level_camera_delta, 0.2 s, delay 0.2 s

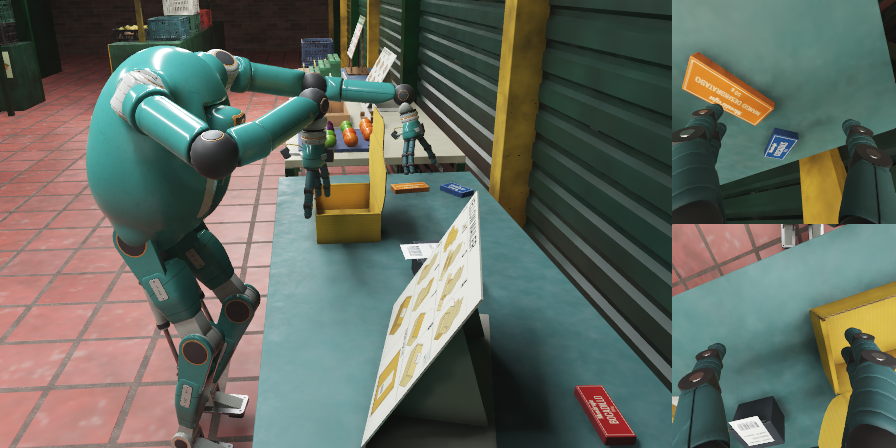R -55 490 1362, 0 100 1, 22 -1 98, 126, tips 0 -75 145, 12 74 147, -12 74 147. L 276 564 1909, 25 94 -23, 65 1 76, 126, tips 0 75 145, 12 -74 147, -12 -74 146. Base. Camera 1410, 0 37 93, 100 1 0

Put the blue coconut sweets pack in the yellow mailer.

R500500500500500500500t500500500i500500500m500500500 L500500500t500500500i500501500m500501500 B509563418
